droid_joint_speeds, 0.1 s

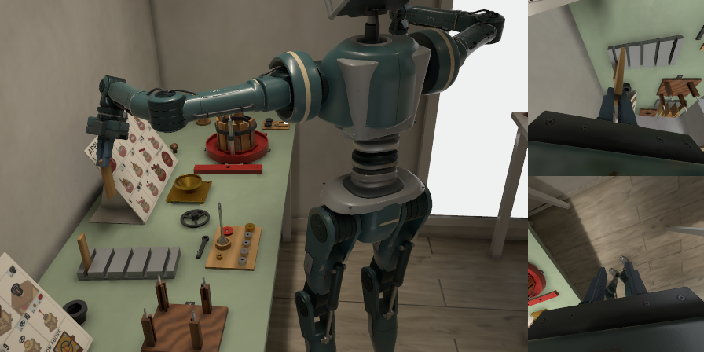R joints 107 73 -102 105 -84 93 68, 422 -378 330, 0 -1 -100, -59 -81 1, 34. L joints 82 94 -87 82 -113 99 -61, 269 697 286, -31 35 -88, -74 -67 0, 9. Torso joints 497. Base. Camera -1088 759 973, 80 -32 -51, -39 -92 -4

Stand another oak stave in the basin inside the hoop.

[0.00, 0.00, 0.00, 0.00, 0.00, 0.00, 0.00, 0.69, 0.01, -0.14, 0.20, 0.70, -0.07, 0.22, -0.11, 1.00, 0.000, 0.000, 0.000, 0.00]
